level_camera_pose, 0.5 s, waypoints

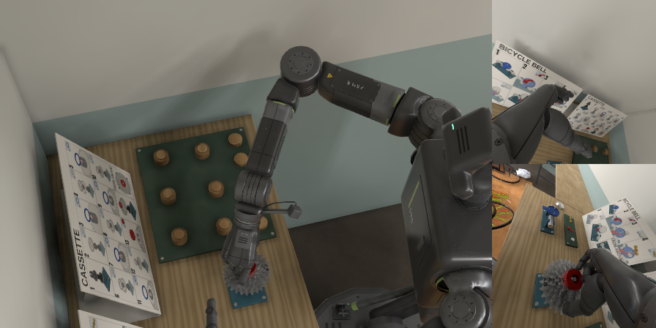R 24 1577 681, -1 100 1, -25 0 -97, 27, tips 16 18 106, 16 77 108, 6 43 71, -10 40 63, -22 40 55. L -92 1287 443, -35 34 87, 79 -39 47, 96, tips 15 12 123, 21 -106 124, 4 -106 125, -13 -107 122, -28 -104 102. Base. Camera 1703, 1 85 52, 100 -1 0
R506894420499600501475500403027t500500500i500500500m500500500r500500500l500500500 L477822361465534587579461547096t500500500i500500500m500500500r500500500l500500500 B500500500

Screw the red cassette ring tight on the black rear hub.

R506894420500600500512500401020t501504500i500495500m500500504r500500503l501499505
